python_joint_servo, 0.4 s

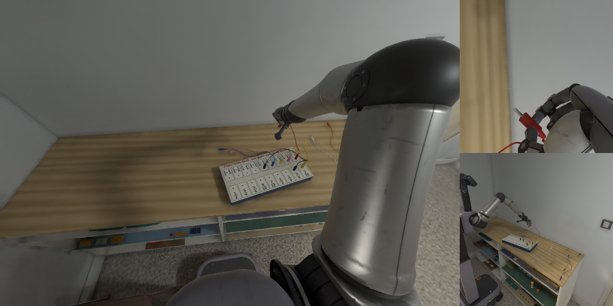R joints 143 10 -11 99 4 3 -49, 595 -296 230, 17 -48 -86, 94 34 -1, 1, tips 14 28 89, 16 46 91, 6 37 53, -8 36 47. Torso joints 789. Base. Head -8 52. Camera 133 -1 674, 60 -9 -79, -14 -99 1
arm.servo_j([2.499, 0.172, -0.189, 1.727, 0.062, 0.055, -0.855])
arm.gripper.move(0.001)
arm.move_thumb(0.014, 0.028, 0.089)
arm.move_index(0.016, 0.046, 0.091)
arm.move_middle(0.006, 0.037, 0.053)
arm.move_ring(-0.008, 0.036, 0.047)
torso.move(0.789)
base.move(0.000, 0.000, 0.000)
head.move(-0.139, 0.909)

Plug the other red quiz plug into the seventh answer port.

arm.servo_j([2.500, 0.169, -0.188, 1.729, 0.064, 0.057, -0.854])
arm.gripper.move(0.000)
arm.move_thumb(0.017, 0.044, 0.081)
arm.move_index(0.019, 0.031, 0.081)
arm.move_middle(0.006, 0.038, 0.053)
base.move(-0.012, -0.018, -0.034)
head.move(-0.140, 0.909)
